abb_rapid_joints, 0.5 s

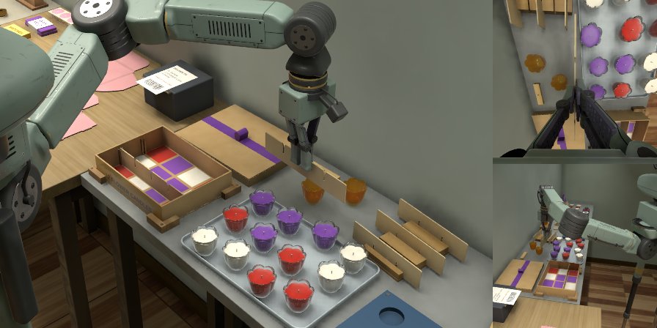R joints -12 109 83 94 71 95 29, 638 -315 127, 1 -1 -100, -92 39 -1, 1. Torso joints 588. Base. Camera -364 -751 877, 72 39 -58, 48 -88 0
MoveAbsJ [-12.3,109.0,83.0,94.0,70.9,94.9,28.9], vmax, fine, tool0;
g_MoveTo 1.4;
Set_torso [588.2];
Set_base [0.0,0.0,0.0];

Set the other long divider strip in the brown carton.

MoveAbsJ [-34.0,107.6,77.1,109.6,68.7,95.6,32.3], vmax, fine, tool0;
g_MoveTo 0.0;
